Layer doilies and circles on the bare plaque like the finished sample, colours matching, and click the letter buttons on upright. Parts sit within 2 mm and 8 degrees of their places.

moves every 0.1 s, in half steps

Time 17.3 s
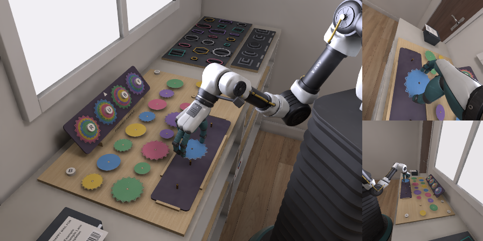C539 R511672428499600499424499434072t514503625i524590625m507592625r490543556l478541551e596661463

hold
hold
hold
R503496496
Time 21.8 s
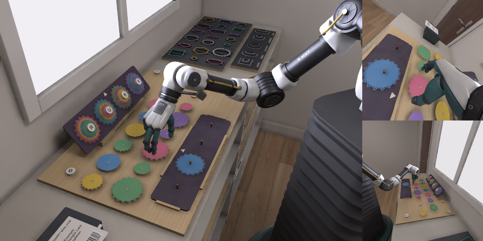C539 R485679440500600499442499419082t515499624i524595626m506596625r490540566l479539560e575649473

R458510522500488502500
R482504510500494502500
R498498502
hold
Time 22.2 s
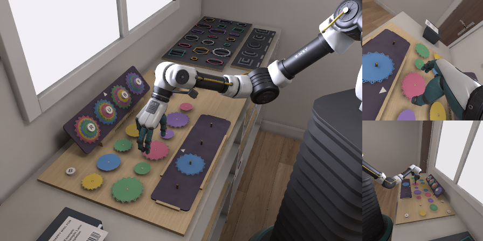C539 R481680442499600499445498416082t515499624i524595626m506596625r490540566l479539560e570645473

hold
hold
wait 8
R504510499
R504524499
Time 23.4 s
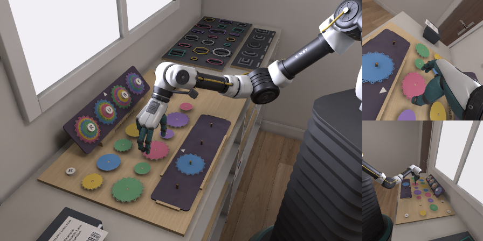C539 R481680442499600499445499416082t515499624i524595626m506596625r490540566l479539560e571646473

R504532499
R502526498502500500500
R502516498
R502506498
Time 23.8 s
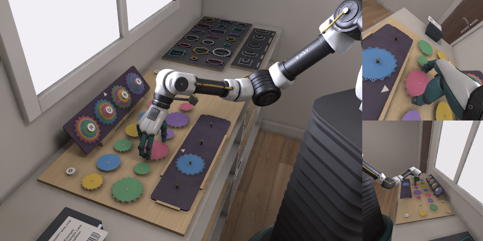C539 R482686442500600499445499416082t515499624i524595626m506596625r490540566l479539560e571647471

hold
R502498500
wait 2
Rt499500501
Rt499507501m500488500
hold
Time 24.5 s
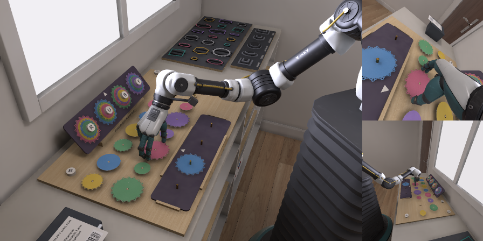C539 R481687442500600500445499416082t515498625i524596625m506595625r490540566l479539560e571647471

Rt500503500i500498500m500501500
Rt500507501i500494501m500501500r500500498l500500498
Rt500508501m500499500r500500497
Rt501510500i500494500m500496500r500500497l501500497
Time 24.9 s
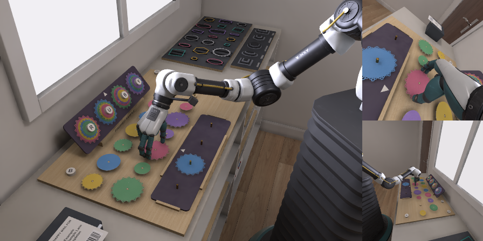C539 R481686442499600500445499416073t515504625i524591626m506592625r490540564l478539558e571647471

R502498498t501510500m500495500r500500497
R502496498t501511500i500496500m500494500r500500497l501501498
Rt501512500r500500497l500500498
Rt501514500i499495501m500493500r500500497l500500498
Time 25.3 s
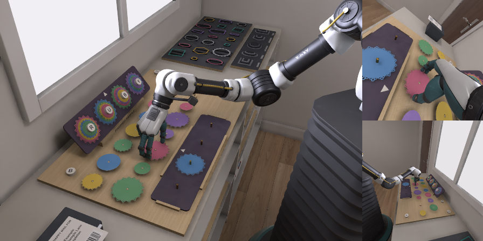C539 R481686442500600500445499416072t515504625i524590626m507592626r490540561l479540555e571647471

Rt501515500i499494500m500492499l500500498
hold
Rt501516500r500501498l500501498
R502494498
R502488498
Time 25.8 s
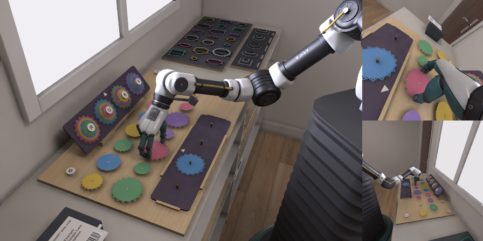C539 R481686442500600500445499416072t515504625i524590626m506592625r490541558l478540552e571647471

R502480498r499501499l500501499
R502470498
R505462497
R513454478r500502499
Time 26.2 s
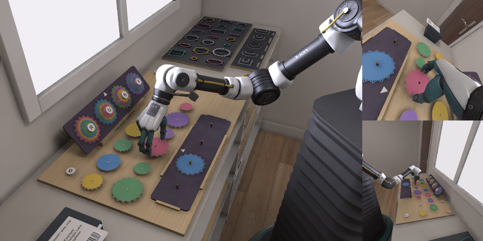C539 R482681442499600500445499416072t515504625i524590626m507592625r490542557l478541551e571646472

R523450453
R535460424
R544474407
R549488398
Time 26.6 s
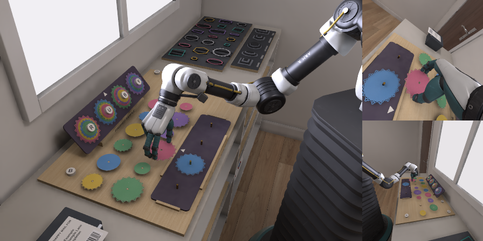C539 R488675427499600500445499416072t515504625i524590626m507592625r490543556l478541551e573649464

R549494398498500500500
R549502398
R546508402
R540510417
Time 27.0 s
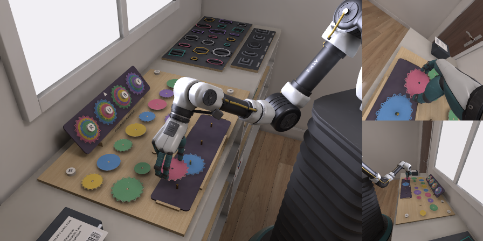C539 R497676408500600499445499417072t515504625i524590626m507592625r490543556l478541551e580653447

R529510437
R517506466
hold
hold
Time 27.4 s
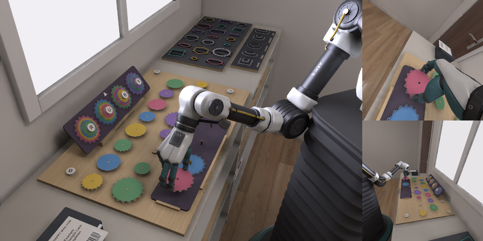C539 R499677402500600499445499416072t515504625i524590626m507592625r490543556l478541551e584654439

hold
R502496498
R503500496
R503508496500502500500
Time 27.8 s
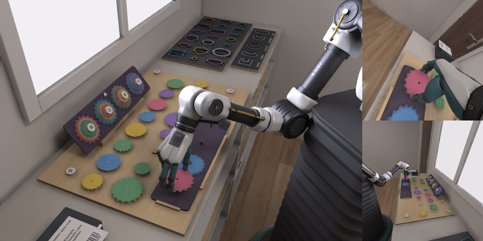C539 R499678402500600499445499416072t515504625i524590626m507592625r490543556l478541551e584654439

R503516496
R502518498
R502516498
R502514500500502502500
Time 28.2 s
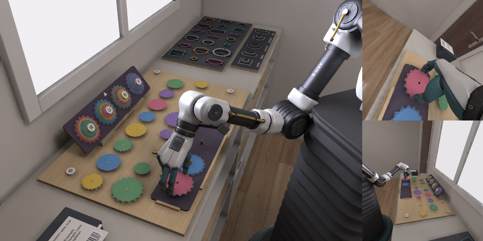C539 R499682402500600499444499417072t515504625i524590626m507592625r490543556l478541551e585654439

R502516498
R502520498
R502522498
R502518498
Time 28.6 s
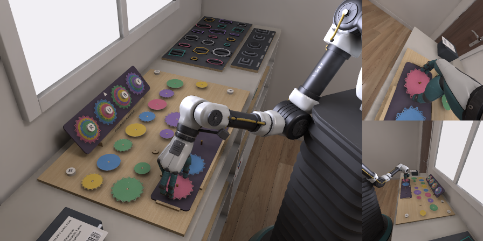C539 R499686402499600498444498417072t515504625i524590626m506592625r490543556l478541551e587655440

R502512498
hold
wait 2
Rt501511500i499497501m500494500r500499502l500500501
Rt500501500i500502500m500499500r500500504l501497503
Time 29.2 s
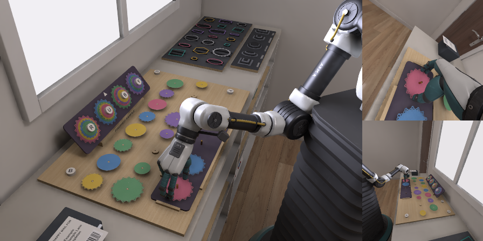C539 R499687402499600499444498417072t515504625i524590626m506592625r490542557l478541552e587655440

Rt500495500i500505500m500503500r500498507l501498505
Rt500494499i500506499r500499505
Rt501493499i500505499m500504500r500499503l500500503
R502498500t501495499m500502500r500500502
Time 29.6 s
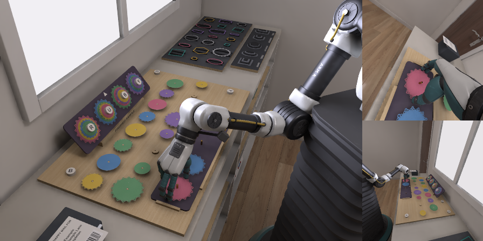C539 R499687402499600499444498417082t515499624i524596625m507595625r490541563l479539557e587655440

R502492500r500500502l500500502
R502482500i500499500m500499500r500500502
R502470498t500501500l500500502
R498458498r500499501
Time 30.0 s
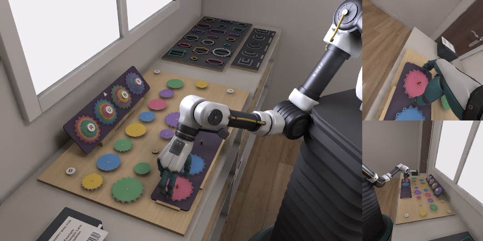C539 R499684402499600498444498417084t515497624i524596625m507595625r490541565l478539559e586655440

R476450497500504500500t500502500r500499501
R446446496500510500500
R414462496502518500500l501500500
R394484493502522500500
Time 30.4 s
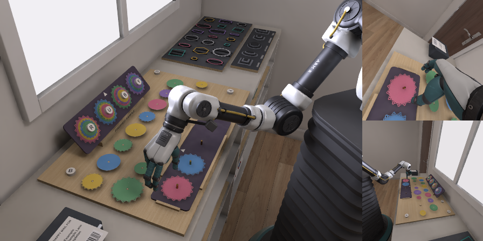C539 R490676401499600499439498421082t516498624i524596625m507595625r490540566l478539560e578650438

R388500492500522500500
R392508493500522500500
R408512495500520502500
R426514493502516502500
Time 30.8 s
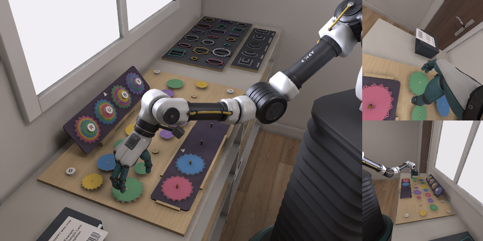C539 R469678400500600499428500430082t516499624i524596625m507595625r490540566l479539559e563636435

R454510495501510504500
R480504497
R498500500500502502500
hold
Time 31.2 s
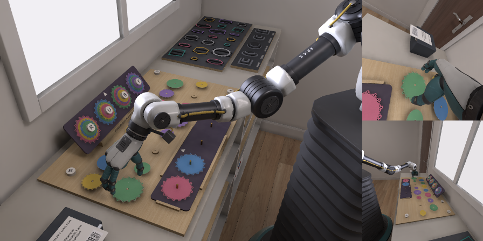C539 R463680400499600500425499434082t516499624i524596625m507595625r490540566l479539559e558630433

hold
hold
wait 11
R504510499
R504524499
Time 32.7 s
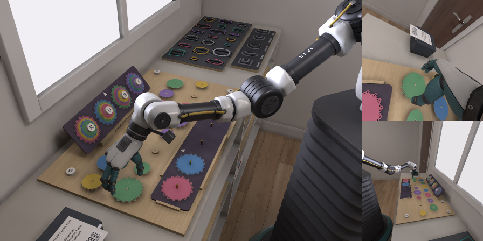C539 R463680400499600500425499434082t516499624i524596625m507595625r490540566l479539559e558630433

R504532501
R502526500
R502516500
hold
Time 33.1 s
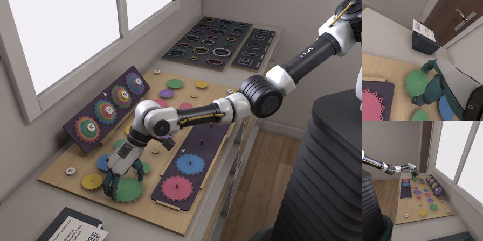C539 R463686400499600500425499434082t516499624i524596625m507595625r490540566l479539559e558630433

R502498498
hold
hold
Rt499507500i500493500m500494500
R504498499m500489500
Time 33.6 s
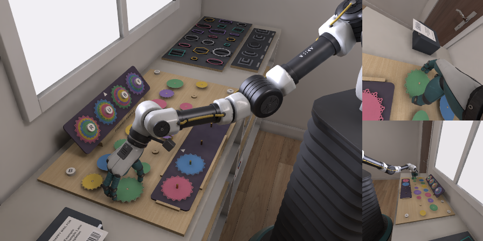C539 R463687400499600499425499434076t515501624i524592625m506592625r490540566l479539559e558629433

Rt500507500i500493500m500495500
Rt500503501i500498501m500499500
Rt501510501i500497501m500497500r500500499l500500499
Rt501516500i500493500m500493499r500500497l500500497
Rt501521499i499491500m500490499
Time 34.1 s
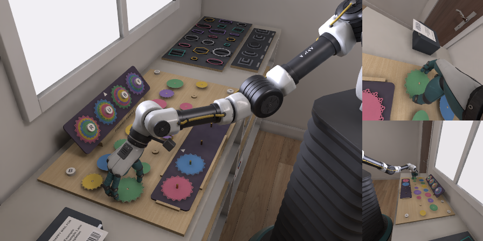C539 R463687400499600500425499434072t514503624i524589625m507591625r490540564l479539558e558630433

Rr500500497l501500497
Rr500500497
R502496500l501501498
R502494500r500500497l500501498
hold
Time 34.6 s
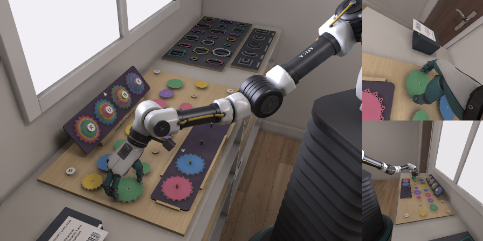C539 R463686400499600500425499434072t514503624i524589626m507591625r490540560l479540554e558630433

Rr500501497l500500498
hold
Rr500501498l500501498
hold
hold
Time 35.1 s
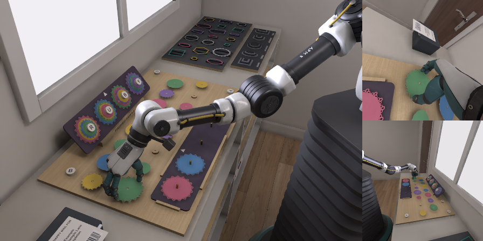C539 R463686400499600500425499434072t514503624i524589626m507591625r490541557l478541551e558630433

Rr499501499l500501499
R504494499
hold
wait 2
R502490500
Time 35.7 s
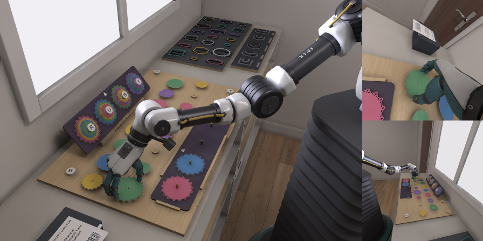C539 R463686400499600500425499434072t514503624i524589626m507591625r490542556l478542551e558630433

R502482500
R502470500
R508464503
R522454515
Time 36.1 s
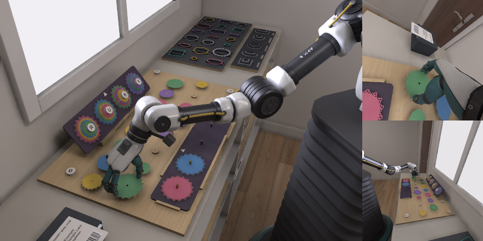C539 R463682400499600499425499434072t514503624i524589626m507591625r490542556l478542551e559631434

R542450534
R563454553500502500500
R579466568
R590478576498504498500
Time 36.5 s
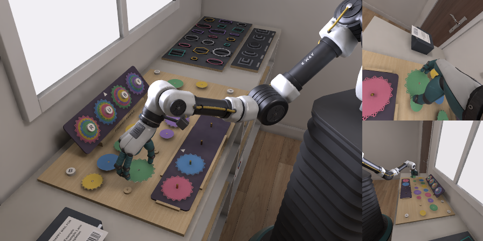C539 R473674409498600499424498435072t514503624i524589626m507591625r490542556l478542551e567643441

R595484582500504498500
R599490585500504498500
R601496585500504498500
R601500585
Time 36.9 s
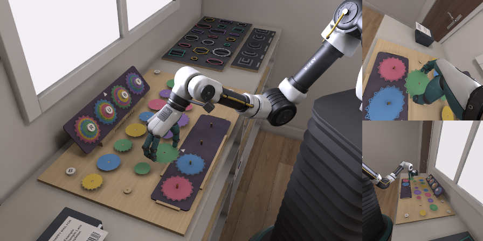C539 R491672425498600499422498437072t514503624i524589626m507591625r490542556l478542551e581655457

R601504585500504498500
R600508589500504500500
R600514589500504500500
R592518578500504498500
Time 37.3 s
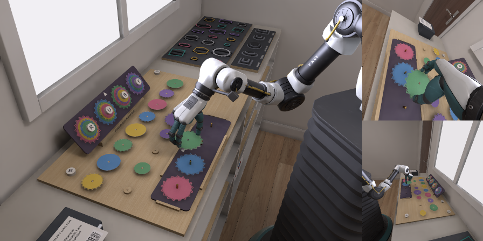C539 R510674442498600499421498439072t514503624i524589626m507591625r490542556l478542551e598657484

R574518559
R547514537
R522506515
hold
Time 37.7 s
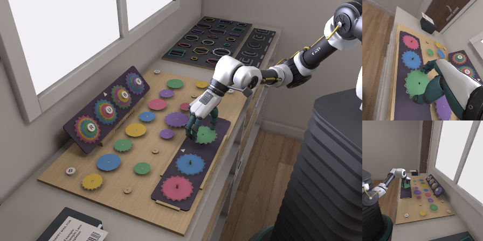C539 R521677451499600499420499440072t514503624i524589626m507591625r490542556l478542551e608649504

hold
hold
hold
hold
R498498498
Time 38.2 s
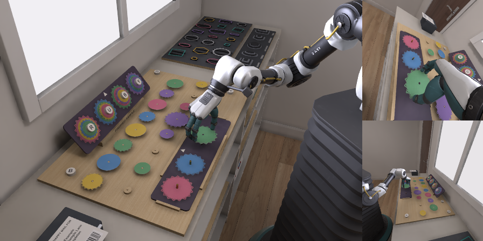C539 R521677451499600499420499440072t514503624i524589626m507591625r490542556l478542551e607649504

R498500498
hold
hold
hold
R499506496
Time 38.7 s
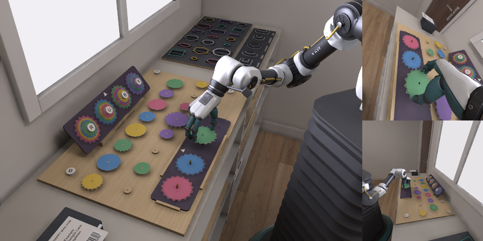C539 R521677451499600499420499440072t514503624i524589626m507591625r490542556l478542551e607649504

R497514493
R497518493
R499516496
R501514496
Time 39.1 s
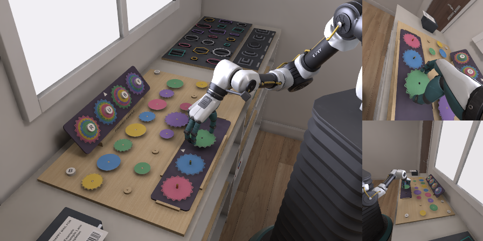C539 R520680450499600499420499440072t514503624i524589626m507591625r490542556l478542551e608652501

R500516498
R500520498
R500524498
R500520498
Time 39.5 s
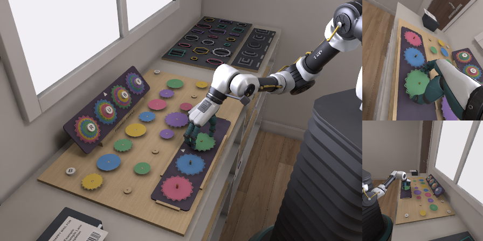C539 R520685450499600499420499440072t514503624i524589626m507591625r490542556l478542551e610653498

R500516498
hold
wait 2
Rt502518500i499492500m500491499r500501500l500500501
Rt502509501i500498500m500496500r500500502
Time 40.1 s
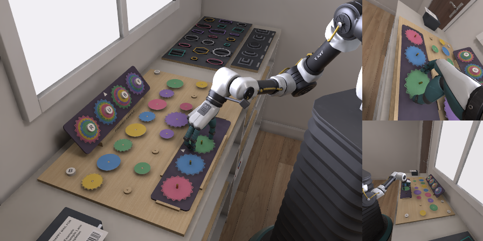C539 R520687450499600499420499440072t514503624i524589626m507591625r490542556l478542551e611654497

Rt501499501i500504500m500502500r500499505l501498504
Rt501495500i500506500m500504500r500498509l501497507
Rt501494500i500507500m500505500
Rt501494499
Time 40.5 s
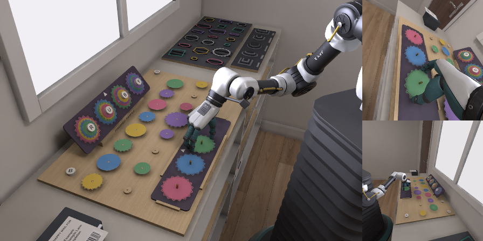C539 R520687450499600499420499440082t515499625i524595626m507596625r490540565l479539558e611654497

R500496498m500501500l500500502
R500488498t501500500m500499500
R500478498t500509501i500496500m500495500r500500499l500500499
R500466498t500501500i500499500m500499500r500500501l501500500
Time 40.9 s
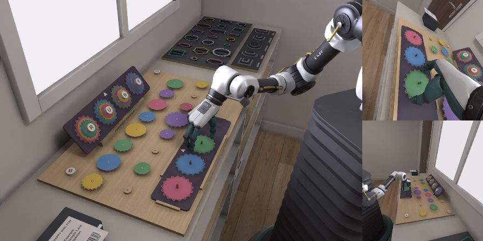C539 R520685450499600499420499440077t515501625i524594626m507593625r490540565l478539559e610653498

R493454509m500501500r500500501
R477446531r500500501
R460450557
R444464579
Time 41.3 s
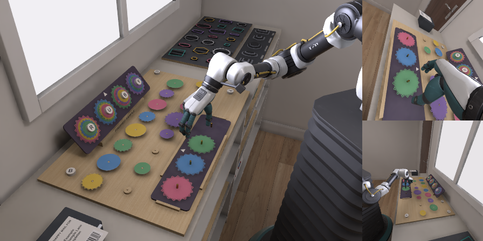C539 R516677456499600499420499440082t515498624i524595626m507595625r490540566l479539559e604643510

R436476594
R432486597
R432490597
R432496597
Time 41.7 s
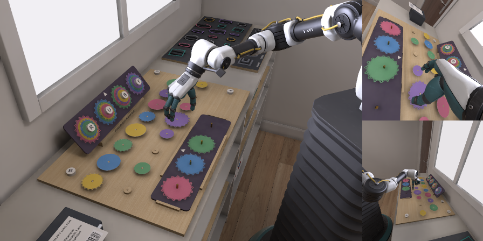C539 R502674477499600499420499440082t515498624i524595626m507595625r490540566l479539559e595623524

R434502598
R431508599
R432512597500502500500
R432518597
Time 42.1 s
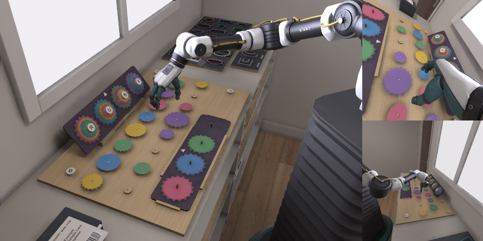C539 R490675494499600499420499440082t515498624i524595626m507595625r490540566l479539559e588622522

R441520585
R454522568
R472524542
R489530519
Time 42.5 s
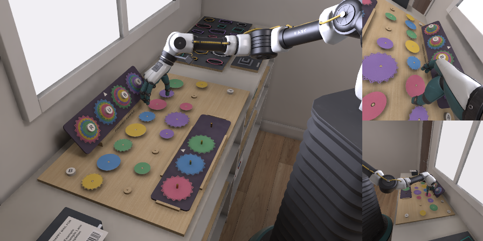C539 R480680508500600498420499441082t515498624i524595626m507595625r490540566l479539559e577626512

R499532504
R502528498
R502518498
R502510498
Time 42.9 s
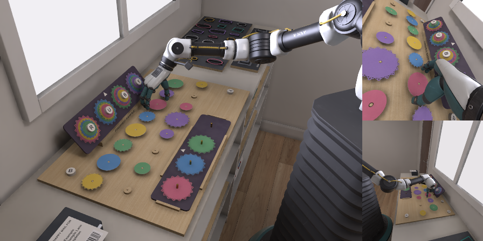C539 R480687509500600499420499441082t515498624i524595626m507595625r490540566l479539559e576628509

R504504501
hold
hold
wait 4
R505494497
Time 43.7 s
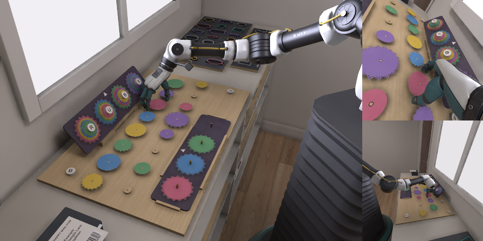C539 R480687509500600499420499441082t515498624i524595626m507595625r490540566l479539559e576629509

hold
R504494499
hold
hold
Rt500507500i500495500m500494500
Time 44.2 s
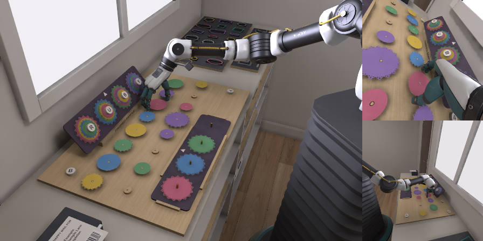C539 R480687509500600499420499441082t515498624i524595626m507595625r490540566l479539559e576629509

Rt500513500i500489500m500488500
Rt500513500i500489500m500488500
Rt500512500i500489500m500488500
Rt500502500i500501500m500499500
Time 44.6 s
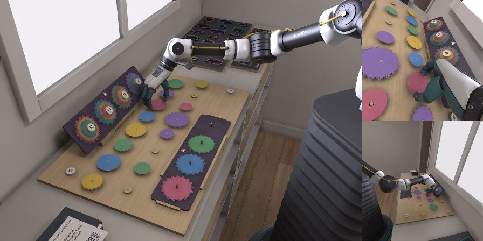C539 R480686509499600499420499441055t515512624i524582626m507582626r490540566l479539559e576629509

Rt500507500i500498500m500497500r500500498l500501499
Rt500508500i499498500m500497499r500500497l500500497
Rt500510499i499494499m499494499r500500497
Rr500500497l501500497
R502498498r500500497
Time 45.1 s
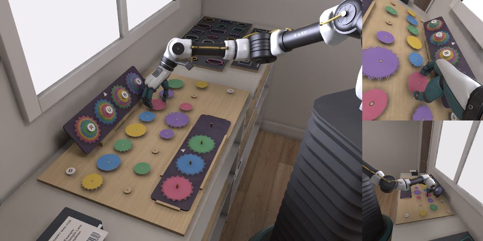C539 R480686509499600499420499441054t515513624i523581625m506583625r490540563l479539556e576629509

R502496498i500498500r500500497l501501498
R502492498r500500497l500500498
R502486498
R502476498r500501497l500500498
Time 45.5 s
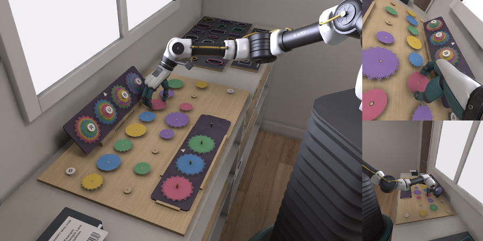C539 R480686509500600499420499441054t515513624i523581625m506583626r490540559l479539554e576628509

R505464495
R518454476
R535446454r500501498l500501499
R555448429
